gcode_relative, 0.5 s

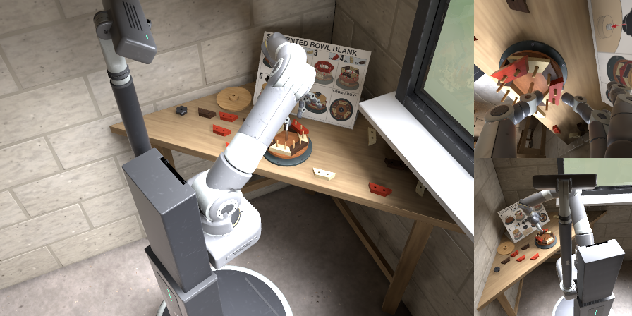R 551 213 112, 3 -32 -95, 100 3 2, 34, tips 0 -31 176, 30 105 171, 0 27 178, -30 106 171. Base. Camera -348 -732 1355, 37 55 -75, 79 -61 -6

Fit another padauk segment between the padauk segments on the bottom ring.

G91 G1 X-91.5 Y45.5 Z8.4 A3.5 B-0.3 C16.9 S35.9
M100 (index) 0.0 12.3 -9.8
M100 (ring) 0.0 8.3 -7.0
